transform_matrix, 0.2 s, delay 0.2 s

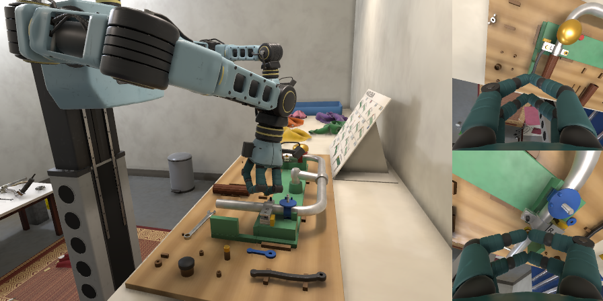R 441 -96 89, -18 -11 -98, 52 -86 0, 0, tips 19 -8 109, 19 9 109, -19 6 108, -19 -6 108. L 404 367 205, 0 0 -100, 25 -97 0, 0, tips 19 7 128, 19 -3 126, -19 -4 127, -19 6 127. Base. Camera 564 -675 364, -30 92 -26, 95 30 -6
right matrix: 0.837 0.515 -0.183 0.441 0.503 -0.857 -0.109 -0.096 -0.212 -0.001 -0.977 0.089; gripper: 0.000; thumb: 0.019 -0.008 0.109; index: 0.019 0.009 0.109; middle: -0.019 0.006 0.108; ring: -0.019 -0.006 0.108
left matrix: 0.968 0.251 -0.004 0.404 0.251 -0.968 0.003 0.367 -0.003 -0.004 -1.000 0.205; gripper: 0.000; thumb: 0.019 0.007 0.128; index: 0.019 -0.003 0.126; middle: -0.019 -0.004 0.127; ring: -0.019 0.006 0.127
base: 0.000 0.000 0.000

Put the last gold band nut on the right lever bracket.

right matrix: 0.838 0.515 -0.182 0.450 0.503 -0.857 -0.109 -0.091 -0.212 -0.001 -0.977 0.084; thumb: 0.019 -0.005 0.107; index: 0.019 0.003 0.105; middle: -0.019 0.004 0.107; ring: -0.019 -0.004 0.107
left matrix: 0.968 0.251 -0.003 0.404 0.251 -0.968 0.002 0.367 -0.003 -0.003 -1.000 0.205; thumb: 0.019 0.000 0.124; index: 0.019 0.008 0.119; middle: -0.019 0.008 0.120; ring: -0.019 -0.006 0.120
